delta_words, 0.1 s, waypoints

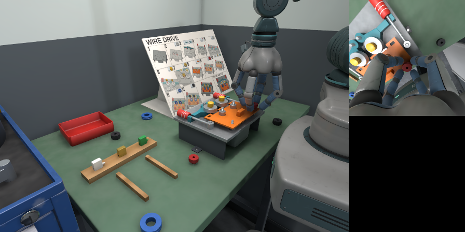R 226 252 576, 1 100 0, 82 -1 -58, 32, tips 0 -25 157, 26 0 157, 0 26 157, -25 0 158. Base. Camera 364, -1 45 89, 100 1 0

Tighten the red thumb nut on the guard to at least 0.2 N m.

R down 1 near 1 ccw 4 close 8t500504500i496500500m500497500r505500500 B500500500
